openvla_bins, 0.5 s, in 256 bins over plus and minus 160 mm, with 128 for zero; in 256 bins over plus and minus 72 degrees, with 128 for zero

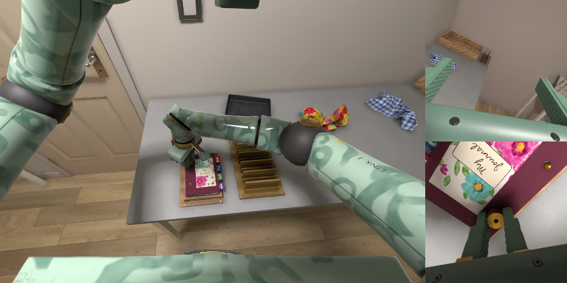R -84 72 610, -1 59 80, -50 69 -52, 19. L 117 -170 148, 99 -8 15, 17 64 -75, 110. Base. Head 0 54. Camera 594, 0 -59 -81

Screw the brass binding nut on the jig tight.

128 127 126 129 103 96 84 128 128 128 128 128 128 255 128 128 128 128 128
